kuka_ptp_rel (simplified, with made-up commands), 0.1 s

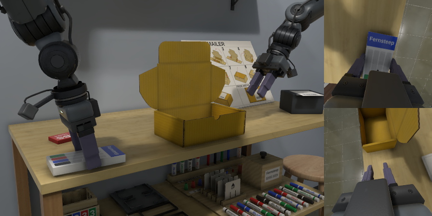R joints 32 68 -74 110 -40 4 25, 310 -215 109, -1 62 -79, 100 0 0, 31. L joints 44 68 -97 103 -37 -15 21, 279 337 20, -1 -21 -98, -100 4 0, 71. Torso joints 549. Base. Camera -326 535 254, 83 -52 -21, -54 -84 0

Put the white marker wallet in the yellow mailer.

R: PTP_REL {A1 0.03, A2 0.18, A3 0.02, A4 0.02, A5 -0.06, A6 0.11, A7 -0.04}
L: PTP_REL {A1 1.06, A2 0.59, A3 1.00, A4 3.12, A5 -2.44, A6 -1.20, A7 2.43}
L: GRIP(69.0)
